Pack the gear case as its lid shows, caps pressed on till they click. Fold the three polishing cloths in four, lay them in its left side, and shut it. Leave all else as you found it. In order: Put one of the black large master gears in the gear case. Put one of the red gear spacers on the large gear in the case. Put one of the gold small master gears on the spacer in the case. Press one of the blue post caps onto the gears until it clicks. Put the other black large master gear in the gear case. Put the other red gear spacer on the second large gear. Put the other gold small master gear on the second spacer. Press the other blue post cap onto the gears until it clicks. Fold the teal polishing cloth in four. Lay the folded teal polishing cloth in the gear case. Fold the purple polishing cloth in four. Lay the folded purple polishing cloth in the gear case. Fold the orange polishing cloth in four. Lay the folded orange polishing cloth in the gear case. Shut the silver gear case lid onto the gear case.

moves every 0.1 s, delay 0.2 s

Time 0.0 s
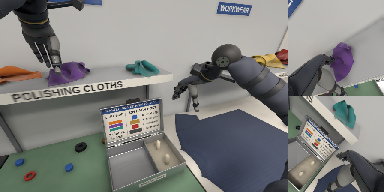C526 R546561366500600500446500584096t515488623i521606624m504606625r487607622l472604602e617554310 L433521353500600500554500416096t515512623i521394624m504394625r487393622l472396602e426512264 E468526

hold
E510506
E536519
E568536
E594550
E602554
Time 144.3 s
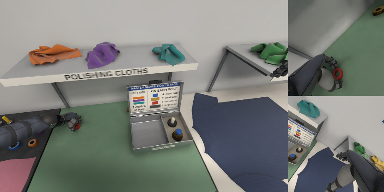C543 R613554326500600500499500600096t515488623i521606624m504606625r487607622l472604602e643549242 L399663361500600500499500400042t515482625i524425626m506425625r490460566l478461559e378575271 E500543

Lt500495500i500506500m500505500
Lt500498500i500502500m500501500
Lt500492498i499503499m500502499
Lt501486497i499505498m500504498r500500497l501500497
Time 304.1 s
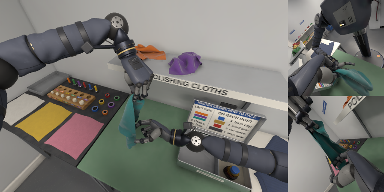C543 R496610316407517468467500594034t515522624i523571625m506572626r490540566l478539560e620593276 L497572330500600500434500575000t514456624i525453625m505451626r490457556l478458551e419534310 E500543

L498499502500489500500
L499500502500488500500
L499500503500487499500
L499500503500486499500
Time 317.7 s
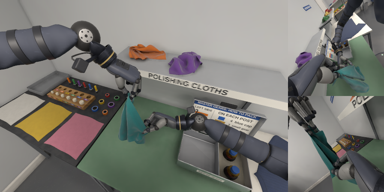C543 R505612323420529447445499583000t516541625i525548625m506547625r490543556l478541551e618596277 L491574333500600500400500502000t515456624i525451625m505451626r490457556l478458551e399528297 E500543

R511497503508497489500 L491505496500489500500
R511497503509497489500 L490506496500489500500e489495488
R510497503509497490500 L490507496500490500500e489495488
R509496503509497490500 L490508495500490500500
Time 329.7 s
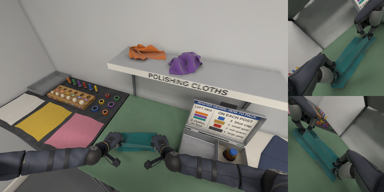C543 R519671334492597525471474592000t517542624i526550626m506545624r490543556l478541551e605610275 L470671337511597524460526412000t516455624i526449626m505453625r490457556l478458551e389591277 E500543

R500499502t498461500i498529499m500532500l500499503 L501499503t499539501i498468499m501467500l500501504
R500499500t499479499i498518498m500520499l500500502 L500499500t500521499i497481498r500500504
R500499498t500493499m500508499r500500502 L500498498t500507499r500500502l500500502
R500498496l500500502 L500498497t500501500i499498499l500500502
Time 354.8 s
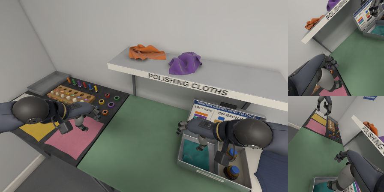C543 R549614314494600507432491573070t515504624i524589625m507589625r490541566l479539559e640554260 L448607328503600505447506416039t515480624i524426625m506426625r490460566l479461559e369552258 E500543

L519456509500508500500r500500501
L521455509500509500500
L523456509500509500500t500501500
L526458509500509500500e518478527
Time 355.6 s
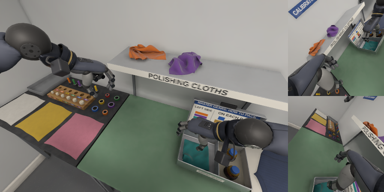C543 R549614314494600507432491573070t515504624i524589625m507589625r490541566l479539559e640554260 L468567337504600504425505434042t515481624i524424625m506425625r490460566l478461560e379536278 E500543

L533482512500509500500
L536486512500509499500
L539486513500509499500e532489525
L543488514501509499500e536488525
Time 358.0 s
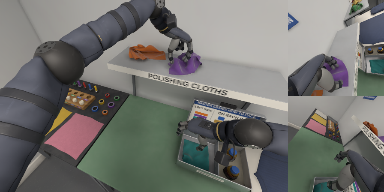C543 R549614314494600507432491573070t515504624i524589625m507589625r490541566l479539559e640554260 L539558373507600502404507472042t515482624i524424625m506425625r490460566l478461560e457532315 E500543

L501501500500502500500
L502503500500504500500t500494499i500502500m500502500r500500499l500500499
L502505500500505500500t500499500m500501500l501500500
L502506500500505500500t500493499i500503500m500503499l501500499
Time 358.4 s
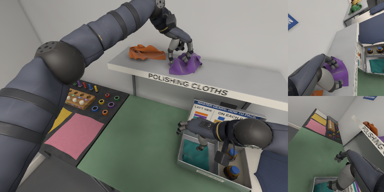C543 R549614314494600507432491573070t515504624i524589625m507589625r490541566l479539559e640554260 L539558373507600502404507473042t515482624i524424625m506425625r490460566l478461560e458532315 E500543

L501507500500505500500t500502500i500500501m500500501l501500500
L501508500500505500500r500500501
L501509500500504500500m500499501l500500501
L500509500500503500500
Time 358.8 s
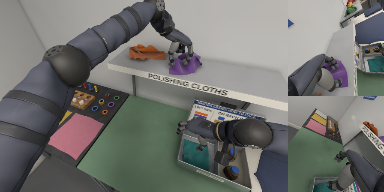C543 R549614314494600507432491573070t515504624i524589625m507589625r490541566l479539559e640554260 L540562373507600501402507482036t515478624i524426626m506427625r490460566l479461559e460534315 E500543

L499510500500502500500
L499511500t500500501
L500511500e497504501
L500510500e497502501
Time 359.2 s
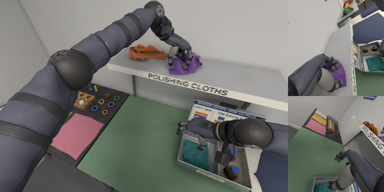C543 R549614314494600507432491573070t515504624i524589625m507589625r490541566l479539559e640554260 L540566373507600501401507486039t515480624i524426626m506426626r490460566l479461560e461537316 E500543

hold
hold
hold
hold
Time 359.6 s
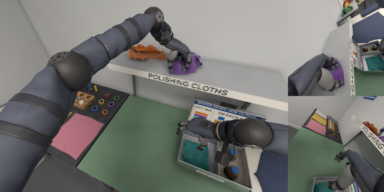C543 R549614314494600507432491573070t515504624i524589625m507589625r490541566l479539559e640554260 L540569373507600501401507486039t515480625i524426626m506426626r490460567l479461560e460538316 E500543

L500500500
L500501500
L500503500
L499504500
L499504500
L500504500
L500505500
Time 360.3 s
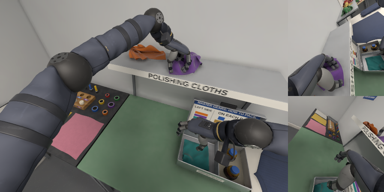C543 R549614314494600507432491573070t515504624i524589625m507589625r490541566l479539559e640554260 L540570373507600501401507486039t515480625i524426626m506426626r490460567l479461560e460539316 E500543

hold
Lt501501500
L500505501
hold
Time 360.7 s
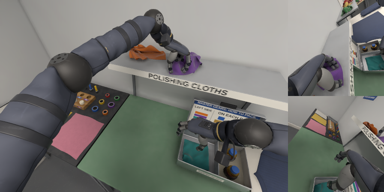C543 R549614314494600507432491573070t515504624i524589625m507589625r490541566l479539559e640554260 L540571373507600501401507486039t514480624i524426626m506426626r490460567l479461560e460539317 E500543

Lt501501500
L500505501500500500500t501496500i500507499m500506499
L500505501500500501500
Li500506500m500505500
Lt500496500i500504500m500504500
Li500505500m500504500
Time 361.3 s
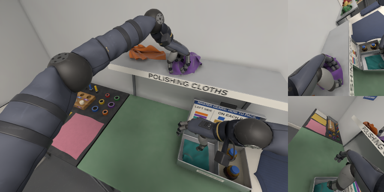C543 R549614314494600507432491573070t515504624i524589625m507589625r490541566l479539559e640554260 L540571373506600501401506486031t515477624i524432625m506431625r490460567l479461560e460539316 E500543

Lt500496500i500506500m500505500
Lt501496500i500505500m500505500
Li500505500m500505500
L501504501500500499500t500497500i500505500m500505500
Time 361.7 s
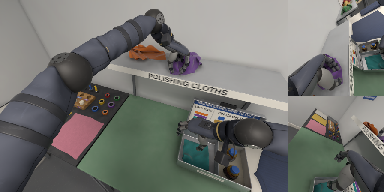C543 R549614314494600507432491573070t515504624i524589625m507589625r490541566l479539559e640554260 L540571373505600501401506486022t514474624i524438626m506436625r490460567l479461560e460539316 E500543

Lt500497500i500505500m500505500
L500504501500500499500t500497501i500506500m500505500
Lt500497501i500506500m500505500
L500504501500500499500t500496501i500506500m500505500
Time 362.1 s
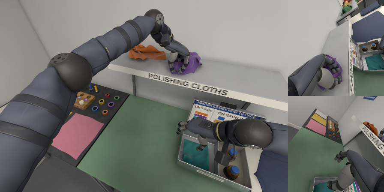C543 R549614314494600507432491573070t515504624i524589625m507589625r490541566l479539559e640554260 L540571373506600501401506486012t515470624i524444626m506443625r490460567l479461560e460539316 E500543

Lt500495500i500506499m500505500
Lt501494500i500505499m500505500
L500505501499500499500t501493500m500505500
Lt501497499m500502499
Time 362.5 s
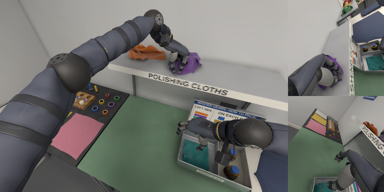C543 R549614314494600507432491573070t515504624i524589625m507589625r490541566l479539559e640554260 L540571373507600502401507486001t514465625i524450626m506448626r490460567l479461560e459539317 E500543

Lt502485495i497507497m500508496r500500498l500500499
Lt503474490i495511495m499513493r500500497l500500497
Lt504467486i494514494m498517491l501500497
Li496514494m497516491r500500497
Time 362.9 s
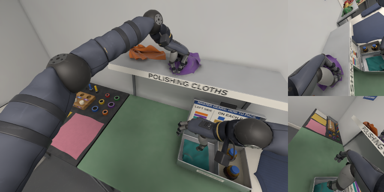C543 R549614314494600507432491573070t515504624i524589625m507589625r490541566l479539559e640554260 L540571374508600501401508486000t514465625i524453625m507449626r490460566l479461559e459540317 E500543

Lr500500497l501499497
Li494512494
Lr500500497l500500498
Lr500500497l500500498
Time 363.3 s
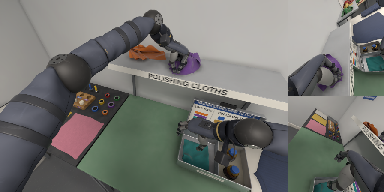C543 R549614314494600507432491573070t515504624i524589625m507589625r490541566l479539559e640554260 L540571373508600501401508486000t514465625i523453625m506450627r490460562l479460556e459540317 E500543

L500502500500500499500l500500498
L500500500500500498500r500499497l500499498
L497498499501500496500l500499498
L493498496501500495500
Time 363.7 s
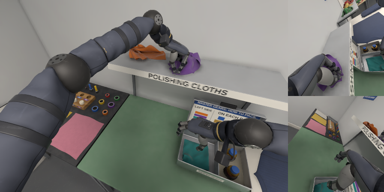C543 R549614314494600507432491573070t515504624i524589625m507589625r490541566l479539559e640554260 L540571373509600501401509486000t514465625i525453625m506450627r490460559l479460553e458540317 E500543

L490499495500500495500r500499499l500499499
L490499494500500496500
L491501495501501496500r499498499
L493503496501501495500
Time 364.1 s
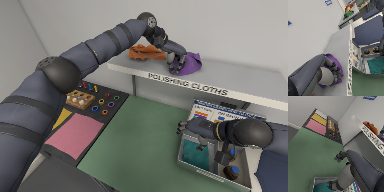C543 R549614314494600507432491573070t515504624i524589625m507589625r490541566l479539559e640554260 L538570372516599502402516485000t514465625i525453625m506450627r490459557l478459551e451542317 E500543

L496503497500500496500
L498504499
L499504500500500499500
hold
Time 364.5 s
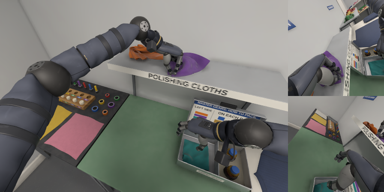C543 R549614314494600507432491573070t515504624i524589625m507589625r490541566l479539559e640554260 L536570370521598504403522486000t514464625i525452625m506450627r490457556l478458551e443545317 E500543

hold
hold
L501504501499500499500t504469486i494512494m499514491
L503504501t502485493i498499499m500501496r500501502l500501501
L504503501500500499500t501509499i500480502m501481499r500501503l500501503
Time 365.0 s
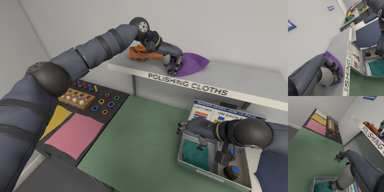C543 R549614314494600507432491573070t515504624i524589625m507589625r490541566l479539559e640554260 L535570370523597504404523486000t514464625i525452625m506450627r490457556l478458551e443545318 E500543

L504503501t500523499i499470501m500470499r500501506l501502507
L504501501t500529501i499473500m500472500r500501505l501502507
L503501500t500528501i498482499m500485500
L502503501t500523500r500500502
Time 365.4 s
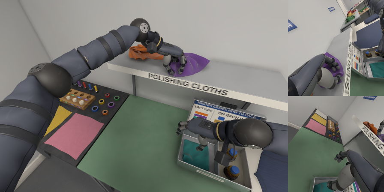C543 R549614314494600507432491573070t515504624i524589625m507589625r490541566l479539559e640554260 L537570370524597504404525486028t515472623i526430626m507427626r490459561l478460556e443546317 E500543

L502504502t501519499i499497500r500500502
L502505502t501516499r500500502
L502505502r500500502
L503505502t500498501i500503500m500503499
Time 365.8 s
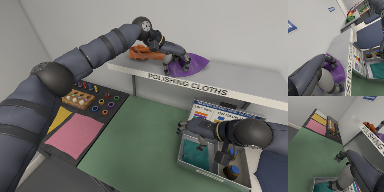C543 R549614314494600507432491573070t515504624i524589625m507589625r490541566l479539559e640554260 L538569371524597504404524486056t515489623i524418625m507418625r490459564l479461559e445545318 E500543

L503505502t501483500i500508499m500508498r500500498l500499498
L502504502t501470497i499513498m499513497r500500497l501500497e500499499
L503504502t502472496i499512498m499512498l501499497
L504501501500500500500t501487498i499508499m500508499r500500497l501499498
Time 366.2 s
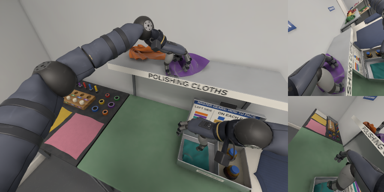C543 R549614314494600507432491573070t515504624i524589625m507589625r490541566l479539559e640554260 L540569371523597504404524486045t515484624i524424625m507423624r490459564l478461558e447545318 E500543

L504499499500500502500t499516503i501492502m501492503r500500502l500500502
L502500499500500504500t498524504i501485502m501486503r500501503l500500502
L501501500499500506500i501487501m500487502r500500504
L501503501499500507500t500512501r500500502l500500502
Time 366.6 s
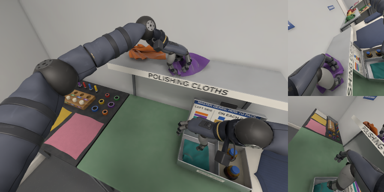C543 R549614314494600507432491573070t515504624i524589625m507589625r490541566l479539559e640554260 L541570371521598503403522486032t516474623i523428625m506427625r490460563l479460557e448544317 E500543

L502504501499500507500t500509500
L501504501499500507500t500508500
L500504501499500506500t501507500
L500505501499500505500t501505500
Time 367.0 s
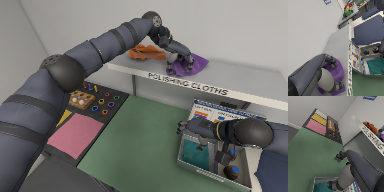C543 R549614314494600507432491573070t515504624i524589625m507589625r490541566l479539559e640554260 L541570371512599502402512486054t514487624i524418625m506418625r490460566l479460559e454541317 E500543

L500505501500500504500
L500505500500500503500
Lt501502500
hold
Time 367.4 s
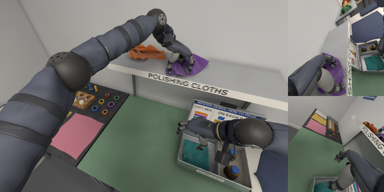C543 R549614314494600507432491573070t515504624i524589625m507589625r490541566l479539559e640554260 L542570371505600501401505486057t515490624i524418625m506418625r490460566l479460560e459539316 E500543

Lt502501500
Lt502500501
L499504499500499499500
L498504498500497500500t502500501
L497504496499496501500
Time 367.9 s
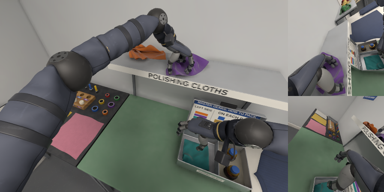C543 R549614314494600507432491573070t515504624i524589625m507589625r490541566l479539559e640554260 L541571371504600501401504486057t514490624i524418625m506418625r490460566l479460560e460538316 E500543

L497504494499496501500t503500500
L497504493499495501500t503500500
L497504493499495501500
L497503493499494501500t503500500
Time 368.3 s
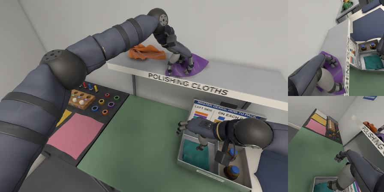C543 R549614314494600507432491573070t515504624i524589625m507589625r490541566l479539559e640554260 L540571369501600501402502480056t514489625i524418625m506418625r490460566l479460560e457537316 E500543

L496503492500494501500t502499500
L496503492500495501500t499499500
L496503492499495501500e489493499
L496503492499494501500
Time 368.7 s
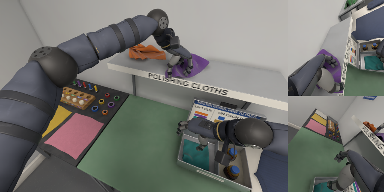C543 R549614314494600507432491573070t515504624i524589625m507589625r490541566l479539559e640554260 L539571365500600501404500472056t517489625i524418625m506418625r490460566l479460560e452536316 E500543

L496503492499494501500i500501500
L496503493500495501500
L497503493500496501500m500501500
L497503494499496500500
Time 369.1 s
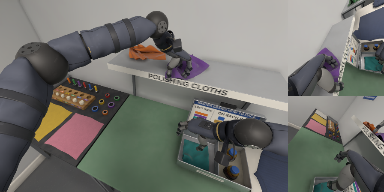C543 R549614314494600507432491573070t515504624i524589625m507589625r490541566l479539559e640554260 L538571362500600500407500464056t516488625i524418625m506418625r490460566l479460560e447533316 E500543

L497503496499497500500i500501501
L498500498
L499497499
L500492498i500502500
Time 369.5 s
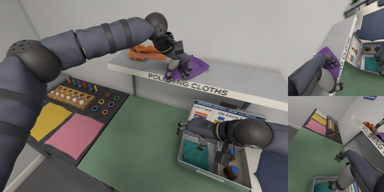C543 R549614314494600507432491573070t515504624i524589625m507589625r490541566l479539559e640554260 L537571360501600500409501459056t516488625i524417625m506418625r490460566l479460560e444532315 E500543

L499488498m500499500
L498489497502498498500i500500499
L497492496503496495500
L495493495504495493500i500499500
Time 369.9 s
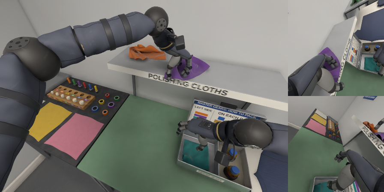C543 R549614314494600507432491573070t515504624i524589625m507589625r490541566l479539559e640554260 L537567359500600500409501459055t516488625i523419626m506418625r490460566l479460560e444530315 E500543

L494493494505494492500e478492495
L494493493505493491500e477492494
L493494492505493490500e477494494
L493495491506493490500e476495493
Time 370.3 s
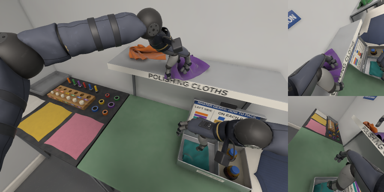C543 R549614314494600507432491573070t515504624i524589625m507589625r490541566l479539559e640554260 L535564357511599508413513452055t515488625i524418626m506418625r490460566l479460560e436527313 E500543

L493497491506493490500e477495492
L492498491506493490500
L492499491506493490500
L493501490507494490500
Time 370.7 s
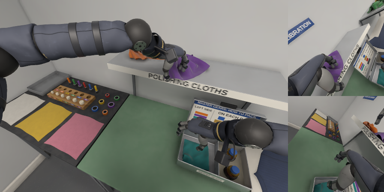C543 R549614314494600507432491573070t515504624i524589625m507589625r490541566l479539559e640554260 L533562355522596518421528446055t515488625i524418626m506418625r490460566l479460560e426525310 E500543

L492503489507494491500
L492503490508494491500
L492503490508494491500
L492504491507494492500
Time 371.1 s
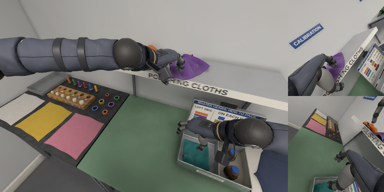C543 R549614314494600507432491573070t515504624i524589625m507589625r490541566l479539559e640554260 L530562350535588532433547442055t515488625i524418626m506418625r490460566l479460560e417528308 E500543

L493504491507495493500
L494505492507496494500
L494504492506496494500e495517499
Re499498500 L495504493505496495500e495514499
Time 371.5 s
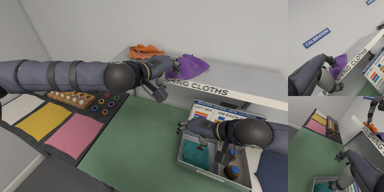C543 R549614314494600507432491573070t515504624i524589625m507589625r490541566l479539559e640554260 L527563347541579545445561443055t515488625i524418626m506418625r490460566l479460560e412540308 E500543

L495504494504497496500e498517500
L496504495503498496500e496515499
L497504496502498497500
hold
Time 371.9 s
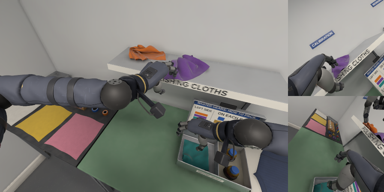C543 R549615314494600507432491573070t515504624i524589625m507589625r490541566l479539559e640554260 L524566344545573552452569445055t515488625i524418626m506418625r490460566l479460560e410549308 E500543

L500499500
L500500500501500500500
hold
hold
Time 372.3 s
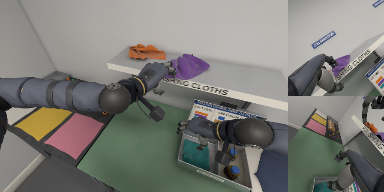C543 R549614314494600507432491573070t515504624i524589625m507589625r490541566l479539559e640553260 L524565343545571554454570446055t515488625i524418626m506418625r490460566l479460560e409550308 E500543

hold
hold
L501501504500497500500
L503501509500495500500
L505502513500493500500
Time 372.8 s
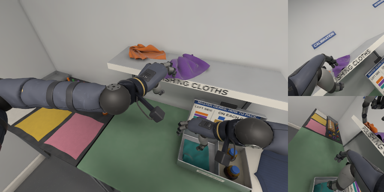C543 R549614314494600507432491573070t515504624i524589625m507589625r490541566l479539559e640553260 L524565343545571555455571446055t515488625i524418626m506418625r490460566l479460560e409550308 E500543

L505503516500491500500
L506504517500491500500
L507504517500491500500
L508505518500491500500e521500508
